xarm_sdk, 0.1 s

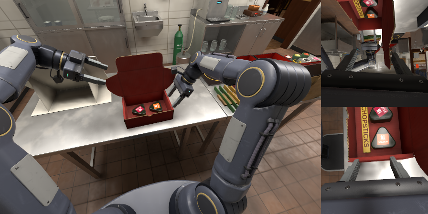R 490 -185 85, -1 51 -86, 100 2 0, 70. L 533 101 254, -1 -86 -51, 99 -8 12, 80. Base. Camera 49 -18 548, 65 -16 -74, -23 -97 0
right.set_servo_cartesian([489.9, -185.1, 84.6, 179.9, -30.8, 91.5])
right.set_gripper_position(538)
left.set_servo_cartesian([533.4, 101.3, 253.6, 166.6, 58.2, 73.9])
left.set_gripper_position(620)
base.move(0.0, 0.0, 0.0)

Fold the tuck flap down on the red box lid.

right.set_servo_cartesian([489.4, -184.8, 79.1, 180.2, -30.2, 91.1])
right.set_gripper_position(541)
left.set_servo_cartesian([546.0, 96.0, 259.8, 179.7, 65.8, 90.8])
base.move(0.0, -0.1, 0.0)
